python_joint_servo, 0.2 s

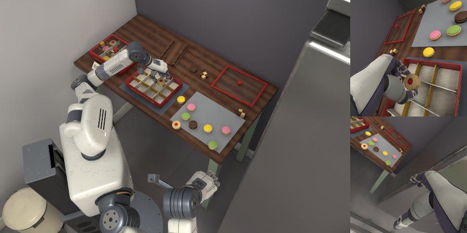R joints 113 75 -56 132 -64 93 -148, 319 -230 336, 0 0 -100, 82 57 0, 96, tips 15 -12 123, 21 106 124, 4 106 125, -13 107 122, -28 104 102. L joints -17 57 40 120 73 -84 -5, 408 454 82, 0 -1 -100, -97 24 0, 23, tips 15 -21 124, 15 -74 126, 6 -44 66, -10 -42 59, -21 -41 54. Torso joints 641. Base. Camera 166 -507 1238, 17 52 -83, 94 -33 -1
right.servo_j([1.973, 1.309, -0.973, 2.305, -1.109, 1.619, -2.579])
right.gripper.move(0.096)
right.move_thumb(0.015, -0.012, 0.123)
right.move_index(0.021, 0.106, 0.124)
right.move_middle(0.004, 0.106, 0.125)
right.move_ring(-0.013, 0.107, 0.122)
right.move_little(-0.028, 0.104, 0.102)
left.servo_j([-0.292, 0.987, 0.693, 2.101, 1.275, -1.472, -0.081])
left.gripper.move(0.023)
left.move_thumb(0.015, -0.021, 0.124)
left.move_index(0.015, -0.074, 0.126)
left.move_middle(0.006, -0.044, 0.066)
left.move_ring(-0.010, -0.042, 0.059)
left.move_little(-0.021, -0.041, 0.054)
torso.move(0.641)
base.move(0.000, 0.000, 0.000)

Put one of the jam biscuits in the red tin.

right.servo_j([1.973, 1.307, -0.974, 2.303, -1.110, 1.621, -2.579])
left.servo_j([-0.340, 0.933, 0.761, 2.119, 1.250, -1.495, -0.123])
left.gripper.move(0.008)
left.move_thumb(0.014, -0.026, 0.124)
left.move_index(0.015, -0.068, 0.124)
left.move_ring(-0.010, -0.041, 0.059)
